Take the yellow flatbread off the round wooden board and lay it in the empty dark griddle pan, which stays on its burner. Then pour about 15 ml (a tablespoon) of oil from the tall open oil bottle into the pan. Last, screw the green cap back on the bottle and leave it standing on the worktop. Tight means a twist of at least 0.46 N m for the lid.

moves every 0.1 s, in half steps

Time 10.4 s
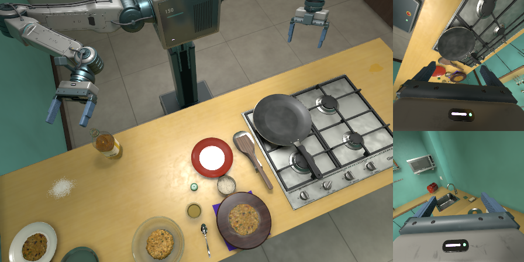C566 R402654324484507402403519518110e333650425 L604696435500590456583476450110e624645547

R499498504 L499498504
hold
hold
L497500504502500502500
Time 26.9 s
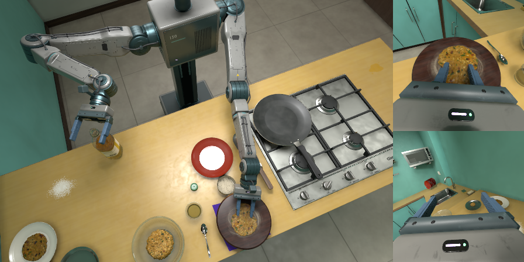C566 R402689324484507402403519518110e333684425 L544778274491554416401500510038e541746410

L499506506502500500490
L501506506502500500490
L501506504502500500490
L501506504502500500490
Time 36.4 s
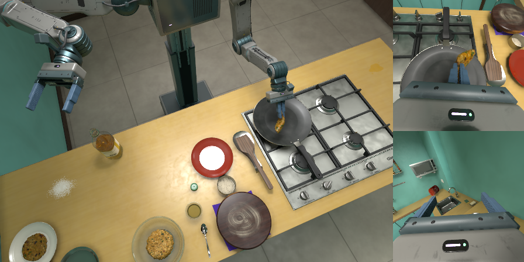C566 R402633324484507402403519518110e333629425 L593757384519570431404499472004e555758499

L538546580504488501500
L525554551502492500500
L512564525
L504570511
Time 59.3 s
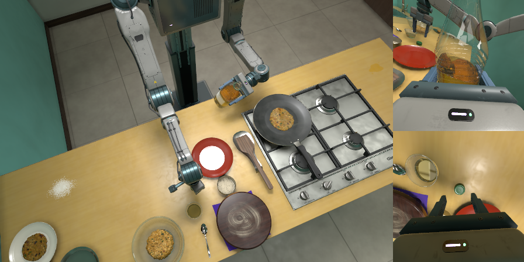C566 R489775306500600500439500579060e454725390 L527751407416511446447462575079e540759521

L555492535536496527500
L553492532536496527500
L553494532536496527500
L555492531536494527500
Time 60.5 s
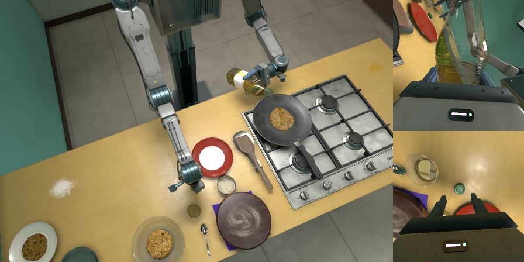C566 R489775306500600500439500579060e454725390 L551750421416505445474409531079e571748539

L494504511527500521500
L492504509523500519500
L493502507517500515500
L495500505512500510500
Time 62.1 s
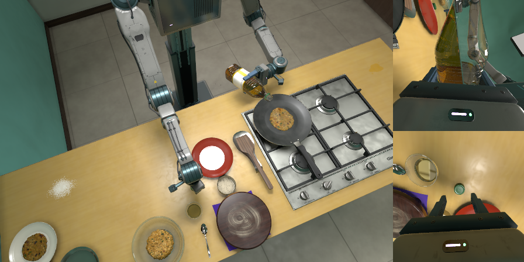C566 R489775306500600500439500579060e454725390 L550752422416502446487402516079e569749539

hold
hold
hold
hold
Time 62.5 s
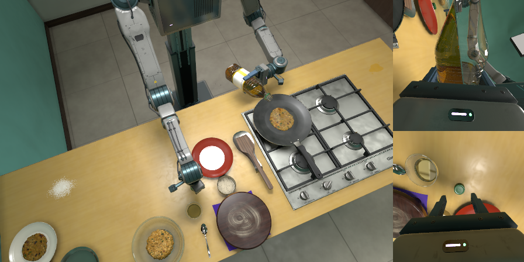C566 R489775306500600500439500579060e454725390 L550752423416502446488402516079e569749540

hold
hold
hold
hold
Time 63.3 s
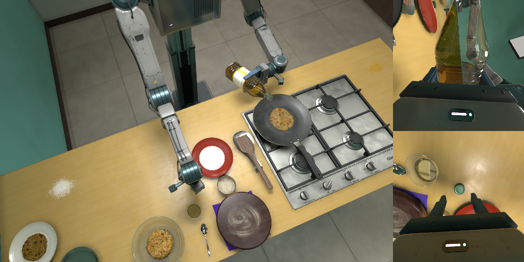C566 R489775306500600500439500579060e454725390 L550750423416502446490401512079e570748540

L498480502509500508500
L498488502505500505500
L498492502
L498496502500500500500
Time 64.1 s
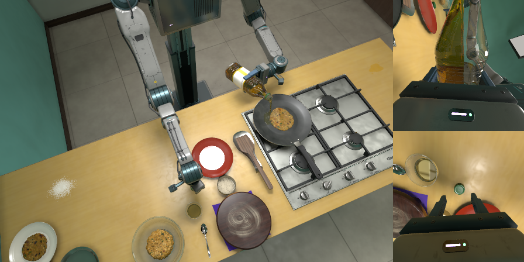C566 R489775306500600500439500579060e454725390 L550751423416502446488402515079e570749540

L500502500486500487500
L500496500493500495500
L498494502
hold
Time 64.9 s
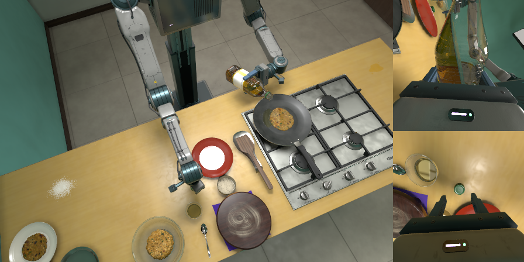C566 R489775306500600500439500579060e454725390 L550752422416503445482404522079e570749539

hold
hold
hold
hold
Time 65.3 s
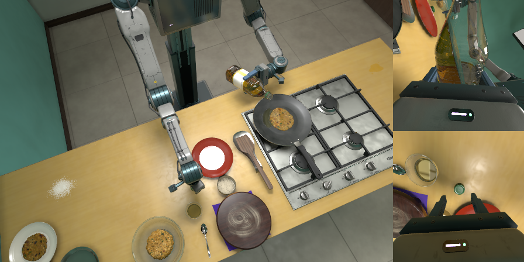C566 R489775306500600500439500579060e454725390 L550752422416503446482404522079e570749539

hold
hold
hold
hold
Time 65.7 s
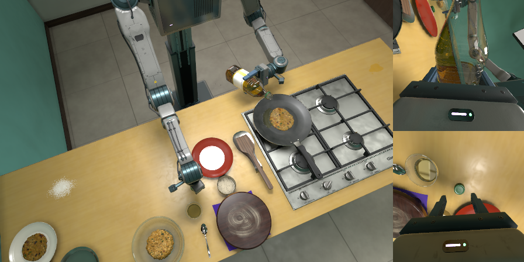C566 R489775306500600500439500579060e454725390 L550752422416503446482404522079e570749539

hold
hold
hold
hold
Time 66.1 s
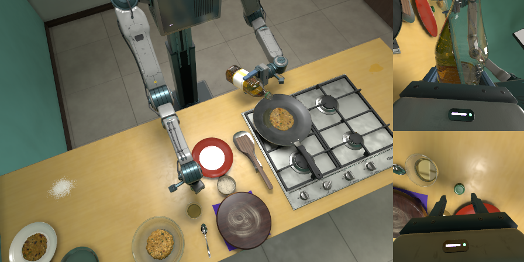C566 R489775306500600500439500579060e454725390 L550752422416503446482404522079e570749539

hold
hold
hold
R497512504 L497488504495500495500
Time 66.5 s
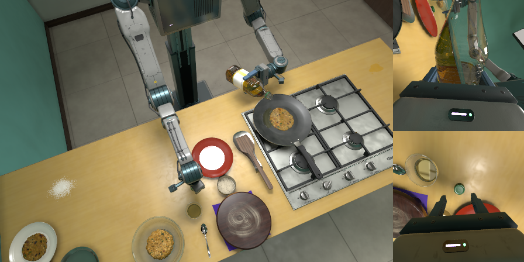C566 R489775306500600500439500579060e454725390 L550752422416503446482404522079e570749539

R497528504 L495480503488500490500
R497550506500502500500 L493472503477500481500
R497562508 L490468500470500476500
R495564507 L485470491467500471500
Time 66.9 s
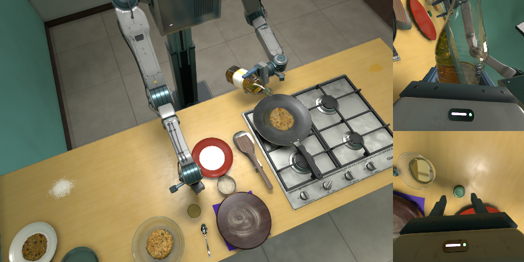C566 R489781306500600500439500579060e454725391 L550749422417504445475408530079e571748540

R495556505 L481476480465500471500
R495542503 L476484465465500471500
R498530502 L472490456465500471500
R498516502 L467494447465500471500
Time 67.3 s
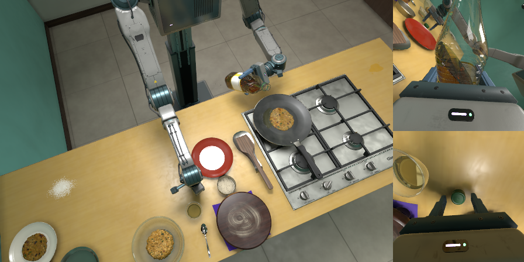C566 R489790307500600500439500579060e454725390 L547747418418507444460422549079e567751536

R498504502500500500460 L465496445465498471500
R497498504500500500460 L464498442465498471500
R497496504500500500460 L464498442465498471500
L466498443465500471500
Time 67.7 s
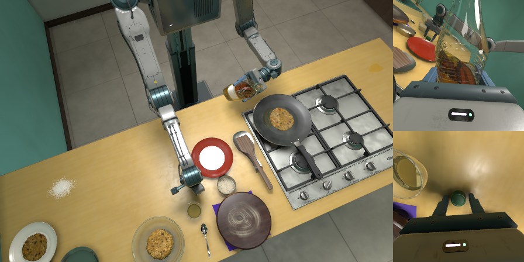C566 R489792307500600500439500579039e454725390 L541747407420510441446446564079e557756525

R497496504500500500461 L466498443465500471500
L466498443465500471500
L466498443465498471500
L466498443465498469500
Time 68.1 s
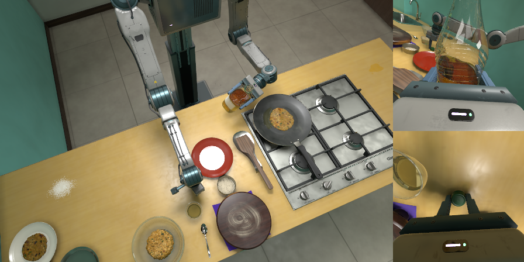C566 R489792307500600500439500579035e454725390 L535748397422511439438471573079e547759515

L467498445465498469500
L470496452470500474500
L476496463475500479500
L486496477
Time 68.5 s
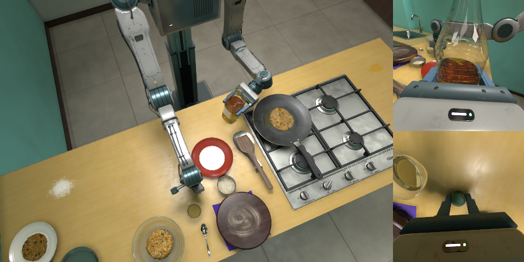C566 R489792307500600500439500579035e454725390 L530748388424512436435495576079e539760506

L493496493493500495500
hold
L499494504
hold
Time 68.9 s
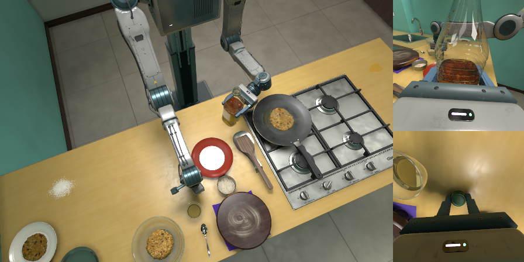C566 R489792307500600500439500579035e454725390 L530748386424512436435499576079e537760504

hold
hold
hold
hold
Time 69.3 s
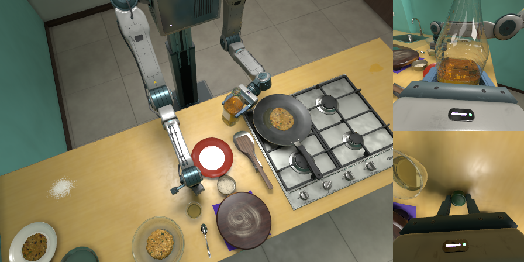C566 R489792307500600500439500579035e454725390 L530748386424512436435499576079e537760504

hold
R497474504 L499494486497500493500
R497450504 L498494467496502487500
R495422505497494495500 L497492440494502479500
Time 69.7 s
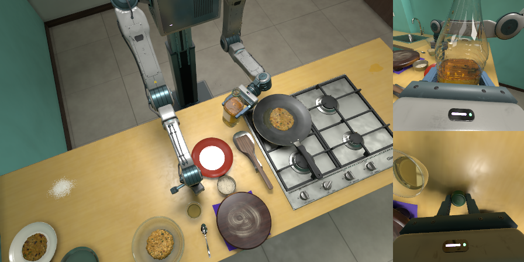C566 R489789307500600500439500579035e454726391 L530748384425513436435502576079e537760502

R490410510494486491500 L498492422493504474500
R485410516488478486500 L498490410491504470500
R480414521485472483500 L497490406492504468500
R477420524484468479500 L499492408492504468500
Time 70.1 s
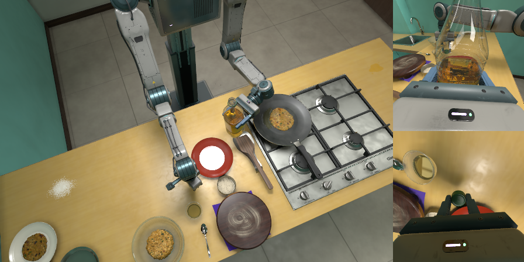C566 R487775308507600495432509573035e450732395 L530748370426523437439515578079e536758486

R476422528482464476500 L499494408492504468500
R478420529482462476500 L501498409492504468500
R482418531480462476500 L503500409490504468500
R490416533480462478500 L505506409490504468500
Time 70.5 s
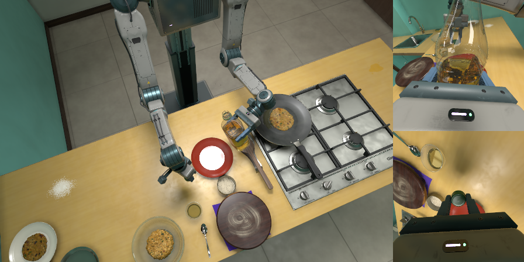C566 R484762313522597487421526555035e441738400 L530748354429533438445529578079e535753470

R497414536480464478500 L507510410490504468500
R506408542480464478500 L507512410492504468500
R514402545478464478500 L509514410492504468500
R521398551475462479500 L509516410492504468500
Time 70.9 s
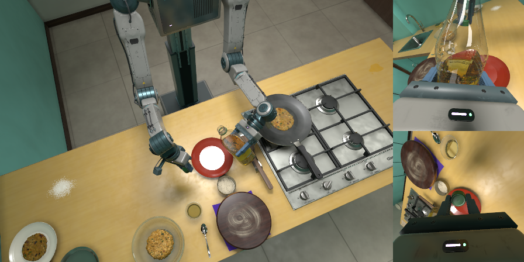C566 R484749318536592482416540537035e433741403 L530751339433541438453541578079e537746456

R529396554475464479500 L510516412492504468500
R538392558475464479500 L508514424491502470500
R544390561475464479500 L509510441492500476500
R547388564473464479500 L506504467495500485500
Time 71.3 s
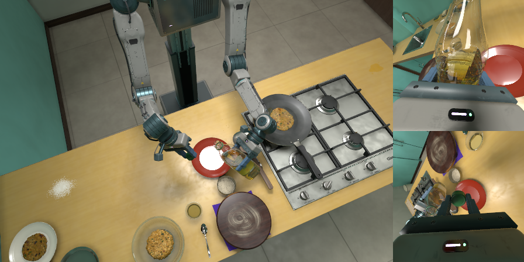C566 R489730327552583478417555509035e432742404 L531755323440550437464553577079e538738445

R549388564473466481500 L505496487
R542402559477470483500
R534420547480476486500
R521450530
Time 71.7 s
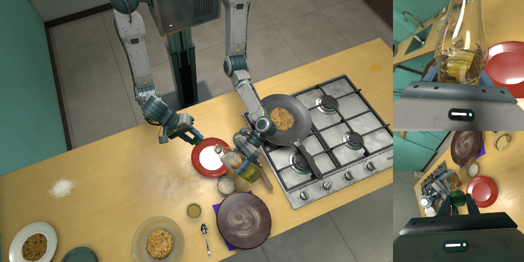C566 R496714336564574478423562486035e435741403 L532755321441551437465554576079e538737443

R511474516495492495500 L501494504500500498500
R503490507
hold
L501492504498500498500
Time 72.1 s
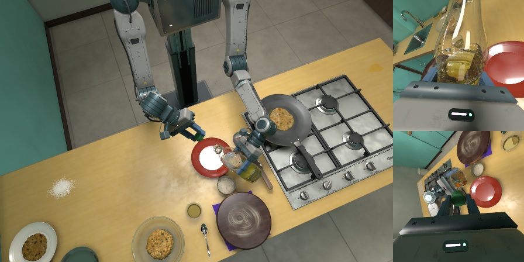C566 R498711338566572478425564482035e436740402 L532756321441551437465554577079e539737443

hold
L501492506
hold
R501496506 L503494507
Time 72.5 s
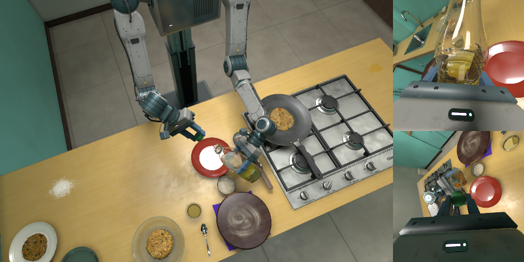C566 R498711338566572478425564482035e436740402 L532755321442551437465554577079e538737443

L503492507
R501496508
R501496506 L501492506
hold
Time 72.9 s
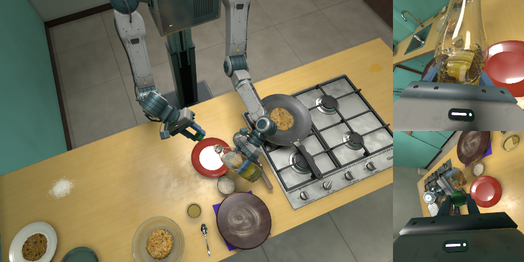C566 R498711338566572478425564482035e436741403 L532755321442551437465554577079e539737443

hold
hold
R514508501502498500500
R527520497504496501500
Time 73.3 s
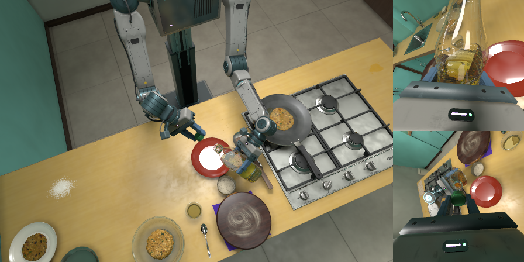C566 R498711338566572479425564482035e437741403 L532755321442551437465554577079e539737443

R540532491508494501500
R545540488508492501500
R545540488508492501500
R539540489508494501500
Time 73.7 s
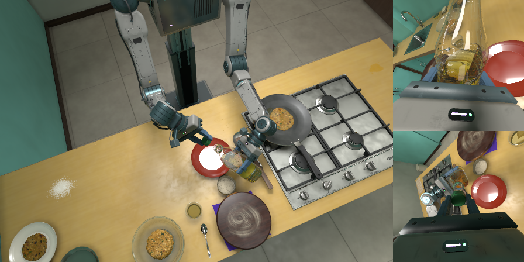C566 R505718336566573485425564482035e443740404 L532756321442551437465554577079e538737443

R532532492508494501500
R526526493508494501500
R521518494513488505500
R516512493519484506500
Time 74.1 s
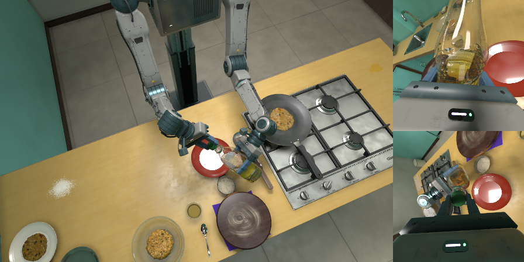C566 R511724334566575492425564482035e447739404 L532755321442551437465554577079e538737443

R511508494517486505500
R509506498510492502500
R505504507
R504502513
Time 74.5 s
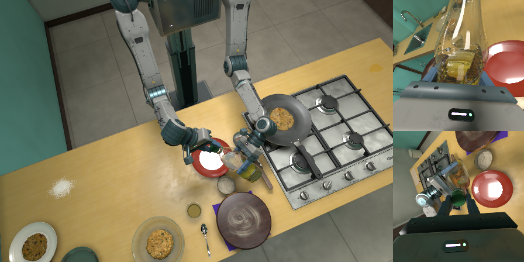C566 R512726332565576502425564483035e449736400 L532756321442551437465554577079e538737443

R501500516496502499500
R501500516492506499500
R504502513484512497500
R505502507476518496500
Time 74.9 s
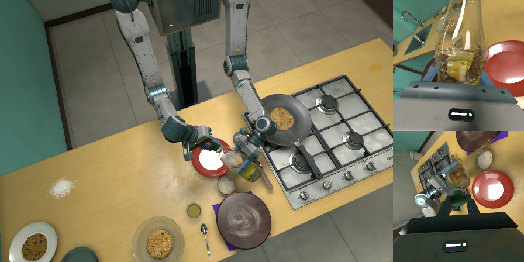C566 R513726334565576497425564482035e449738403 L532755322441551437466555576079e539737443

R506504503475520493500
R506502501479518494500
R506502499485514495500
R506502499490508498500
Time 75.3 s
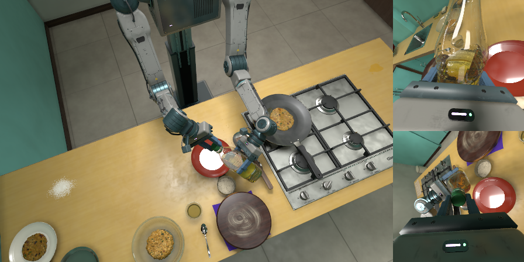C566 R514727334566572481425564482035e450743411 L532755322442551437465554576079e539737443

L499494504498500498500
hold
hold
L499492504
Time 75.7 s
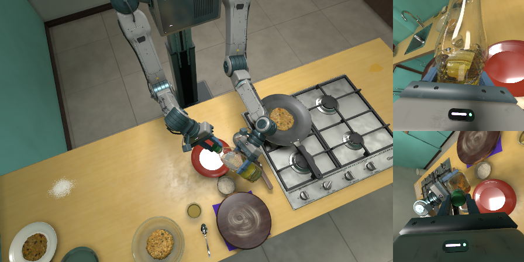C566 R514728333566572478425564482035e451743412 L532756321442551437466555576079e538737443

hold
hold
R502498502500500500504
R504500503505506497500
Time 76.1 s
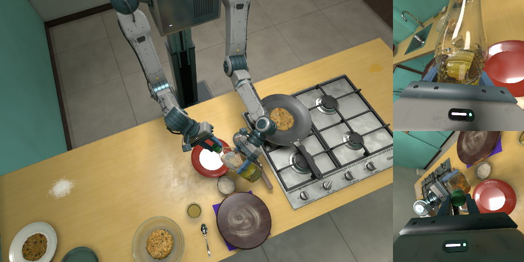C566 R514728333566572478425564482035e451743412 L532755321442551437466555576079e538737443

R504500503528532489500
R504500503557562480500
R502498502578586472500
R502498502587596469500
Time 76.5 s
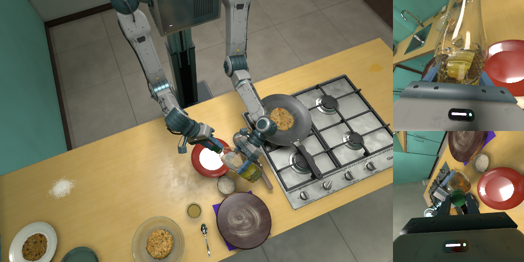C566 R515728333566572478431570519036e451743412 L533756321442552437466554576079e539737443

R501498504589598468500
R501498504591600468500
R501498504591600468500
R502498502591598468500
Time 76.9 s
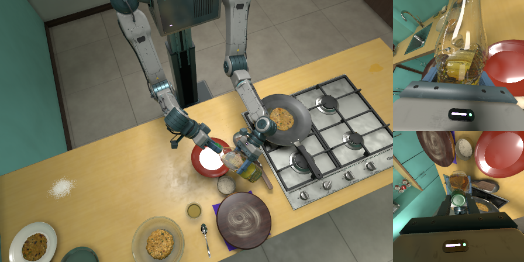C566 R515728333566572478472551582036e451744413 L532756321442552437466555576079e539737443

R502498502589598468500
R502498502591598468500
R501498504591600468500
R501496504591600468500
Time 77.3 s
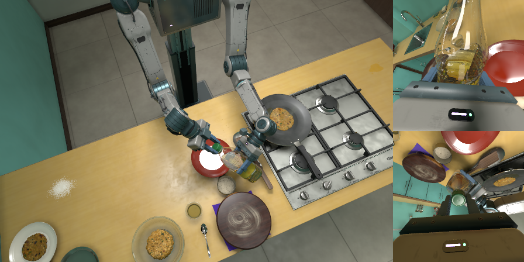C566 R515728333566572478530501595036e451743412 L533756321442552437466555576079e539737443

R501496504591598468500
R501496504589598468500
R501498504589598468500
R501498504589598468500
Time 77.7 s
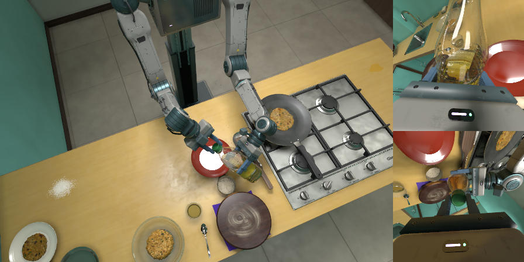C566 R515728333566572478570451552036e451744413 L532756321442551437466555576079e539737443

R501498504591598468500
R501496504591598468500
R501496504589598468500
R501496504589598468500
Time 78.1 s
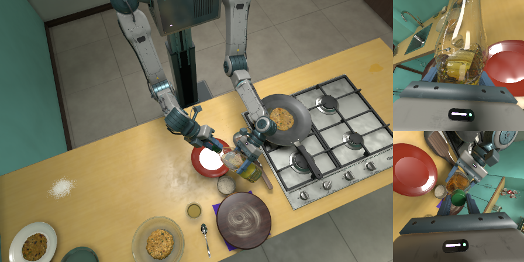C566 R515728333566572478571431486036e451744413 L532756321442551437466555576079e539737443

R501496504589598468500
R501496504589598468500
R501496504589598468500
R499496504589598468500
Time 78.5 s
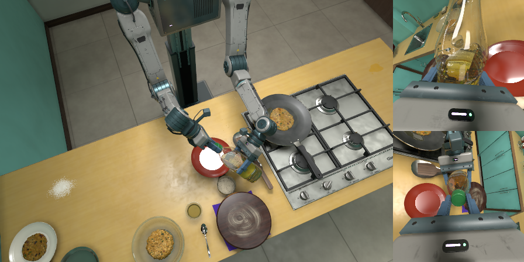C566 R515729333566572478525451416036e451744413 L532755321441551437466555577079e539737443

R500496502589598468500
R500496502587594469500
R500498502565570478500
hold
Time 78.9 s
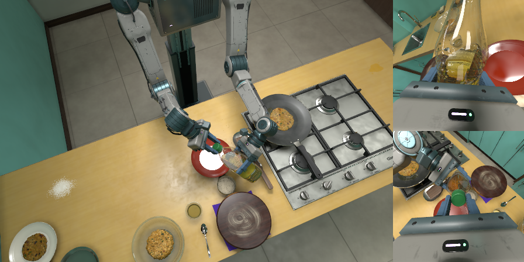C566 R515729333566571478478491403036e451744412 L532756321441553439468553578079e539736442

R499496504515518495500
L501490504492494501500
hold
L501492504492492501500
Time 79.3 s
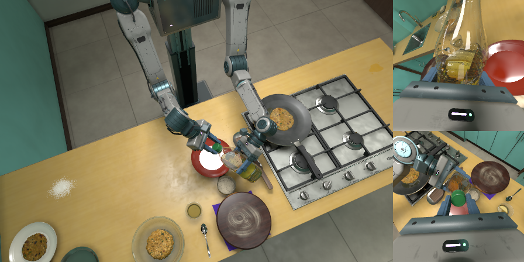C566 R515728333566571478468501405036e451744413 L532756322441552438467554577079e539737443

hold
hold
R499496504
R499496504502504498524
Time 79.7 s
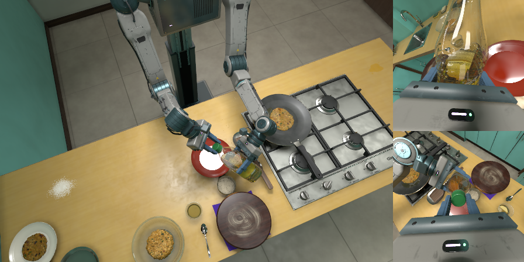C566 R515728333566571478468501405036e451743412 L532756322442552437466554577079e538737443

hold
hold
hold
hold
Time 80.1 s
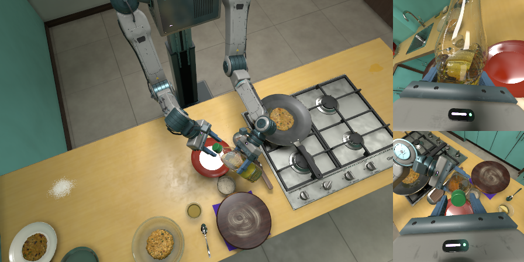C566 R515729333566571478467502406060e451744413 L532755321443550435464556575079e538738444

hold
R493488507
R480474510
R457458514
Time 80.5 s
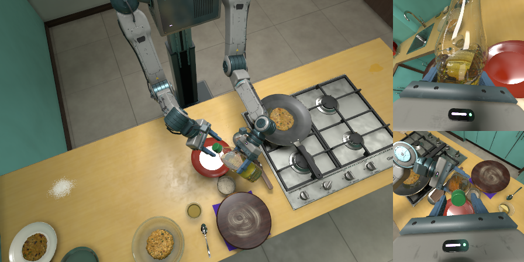C566 R514728333567571478466502406060e450744412 L532755321443550435464556575079e538738444

R432444518 L499492504500502498500
R406446513 L501486516502502502500
R384458503 L501476537502502509500
R381474494 L506464568505498519500
